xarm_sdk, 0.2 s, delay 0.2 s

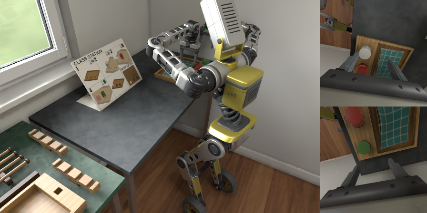R 418 -355 1057, 6 2 -100, 97 25 6, 81. L 342 -72 1056, 5 1 -100, 96 26 6, 81. Base. Camera -477 941 1660, 58 -55 -60, -69 -73 0
right.set_servo_cartesian([417.6, -355.0, 1057.1, 176.6, -0.2, 104.8])
right.set_gripper_position(628)
left.set_servo_cartesian([342.0, -71.7, 1056.0, 176.8, 0.1, 105.2])
left.set_gripper_position(630)
base.move(0.0, 0.0, 0.0)

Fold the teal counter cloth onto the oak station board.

right.set_servo_cartesian([414.8, -357.6, 1060.2, 176.9, -0.2, 104.7])
left.set_servo_cartesian([338.3, -71.4, 1059.1, 177.0, -0.1, 105.2])
